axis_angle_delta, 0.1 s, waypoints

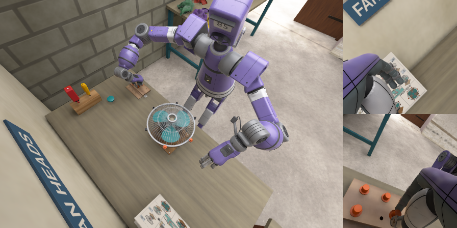R 303 -405 61, 1 0 -100, -97 25 -1, 2, tips 15 34 124, 16 58 126, 7 44 65, -10 41 58. L 478 320 359, 10 -3 -99, -96 25 -10, 64, tips 15 -7 124, 24 -86 125, 7 -87 125, -10 -40 66. Base. Camera 760 291 1040, -41 -30 -86, -70 71 8

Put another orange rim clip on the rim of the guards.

right position: 0.8 7.8 6.0; rotation: 0.42 0.81 -0.41 0.5; gripper: 0.0; thumb: 0.1 0.9 -0.3; index: 0.2 -0.9 -0.3; middle: 0.0 0.0 -0.2; ring: 0.0 0.0 -0.1
left position: 0.0 0.0 0.0; rotation: 0.12 -0.26 -0.96 0.8; gripper: 6.5; thumb: 0.0 0.0 0.0; index: 0.0 0.0 0.0; middle: 0.0 0.0 0.0; ring: 0.0 0.0 0.0
base: 0.0 0.1 -0.1
